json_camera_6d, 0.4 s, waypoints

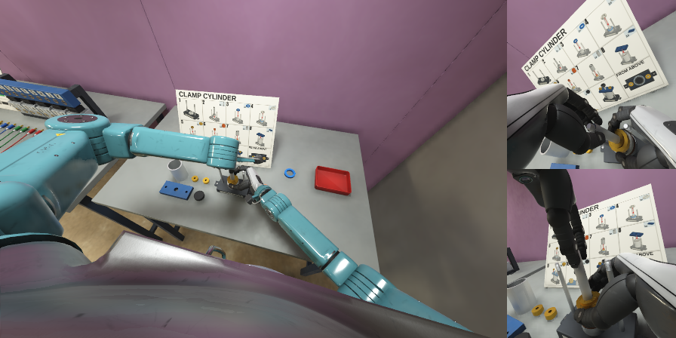R -80 38 658, -84 11 54, 15 -90 42, 34, tips 15 21 124, 21 66 125, 4 74 126. L -82 -7 600, 0 58 81, 27 78 -56, 10, tips 15 -32 124, 24 -57 125, 6 -57 125. Base. Head 14 54. Camera 634, 0 -58 -81
{"right": {"position": [-0.080, 0.038, 0.658], "rotation": [-0.527, -0.429, -0.734, 0.152, -0.897, 0.415], "gripper": 0.034, "thumb": [0.015, 0.021, 0.124], "index": [0.021, 0.066, 0.125], "middle": [0.004, 0.074, 0.126]}, "left": {"position": [-0.082, -0.007, 0.600], "rotation": [0.963, -0.218, 0.155, 0.268, 0.783, -0.561], "gripper": 0.010, "thumb": [0.015, -0.032, 0.124], "index": [0.024, -0.057, 0.125], "middle": [0.006, -0.057, 0.125]}, "base": [0.000, 0.000, 0.000], "head": [0.249, 0.948]}

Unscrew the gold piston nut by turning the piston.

{"right": {"position": [-0.080, 0.038, 0.657], "rotation": [-0.527, -0.428, -0.734, 0.152, -0.898, 0.414], "gripper": 0.018, "thumb": [0.015, 0.031, 0.123], "index": [0.021, 0.064, 0.124], "middle": [0.004, 0.068, 0.125]}, "left": {"position": [-0.082, -0.008, 0.597], "rotation": [0.968, -0.204, 0.145, 0.251, 0.787, -0.564], "gripper": 0.000, "thumb": [0.016, -0.043, 0.122], "index": [0.023, -0.054, 0.124], "middle": [0.006, -0.052, 0.123]}, "base": [0.000, 0.000, 0.000], "head": [0.249, 0.948]}
